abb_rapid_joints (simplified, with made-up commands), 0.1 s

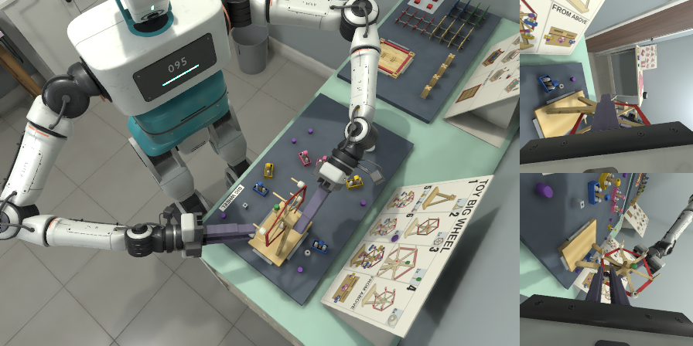R joints 35 59 -58 113 -64 16 -162, 492 -72 146, 46 85 -25, -9 33 94, 15. L joints 91 42 -104 87 -33 33 23, 570 25 186, 21 -84 -50, 12 -48 87, 0. Torso joints 361. Base. Camera 744 -178 972, -39 24 -89, 60 80 -5
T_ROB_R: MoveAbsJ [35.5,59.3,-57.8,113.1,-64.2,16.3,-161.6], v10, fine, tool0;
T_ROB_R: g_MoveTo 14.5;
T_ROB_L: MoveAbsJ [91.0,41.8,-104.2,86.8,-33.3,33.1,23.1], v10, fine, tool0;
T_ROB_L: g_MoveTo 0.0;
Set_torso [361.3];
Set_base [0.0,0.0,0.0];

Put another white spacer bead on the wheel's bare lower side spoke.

T_ROB_R: MoveAbsJ [36.5,58.5,-58.4,112.2,-64.8,16.6,-161.0], v40, fine, tool0;
T_ROB_R: g_MoveTo 0.0;
T_ROB_L: g_MoveTo 0.4;
Set_base [-0.1,0.0,0.0];
